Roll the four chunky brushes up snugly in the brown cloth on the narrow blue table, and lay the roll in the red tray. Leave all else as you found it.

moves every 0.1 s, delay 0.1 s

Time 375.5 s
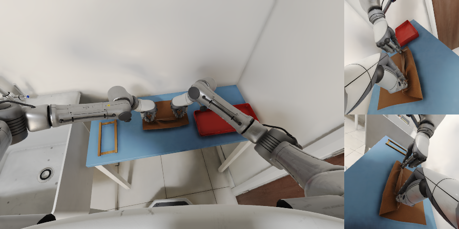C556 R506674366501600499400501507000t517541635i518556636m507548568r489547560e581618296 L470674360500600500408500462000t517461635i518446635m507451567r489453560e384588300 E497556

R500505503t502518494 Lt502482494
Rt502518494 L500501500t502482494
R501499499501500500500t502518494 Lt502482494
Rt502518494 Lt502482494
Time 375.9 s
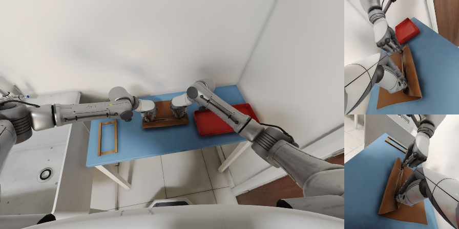C556 R505677368501600499400501507000t517541635i518556636m507548568r489547560e579618297 L469677362500600500408500462000t517461635i518446635m507451567r489453560e386589301 E497556

Rt502518494 Lt502482494
Rt502518494 Lt502482494
Rt502518494 L501500499t502482494
Rt502518494 Lt502482494
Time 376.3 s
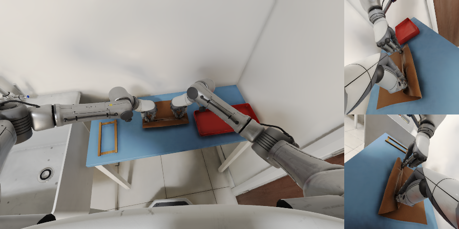C556 R506677368501600500400501507000t517541635i518556636m507548568r489547560e580618297 L469677362500600500408500462000t517461635i518446635m507451567r489453560e386589301 E497556

Rt502518494 Lt502482494
Rt502518494 Lt502482494
Rt502518494 Lt502482494
Rt502518494 Lt502482494
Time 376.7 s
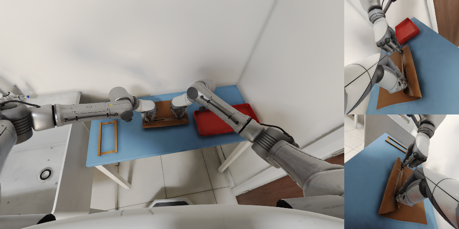C556 R506677368501600500400501507000t517541635i518556636m507548568r489547560e580618297 L470677362500600500408500462000t517461635i518446635m507451567r489453560e386589301 E497556

Rt502514495i502487495m500500501r500500501 Lt501486495i502513495m500500501r500501501
R501499499t499500498i499503499m500499505r500498505 L499500498t500499498i500497500m500501505r500502505
R502499499t497484499i498520500m500499509r500499507 L498500498t498514499i498477502m500502511r500501506
R503499500t497479499i498523499m500501508r500497509 L498499498t497519499i498473501m500500509r500503508
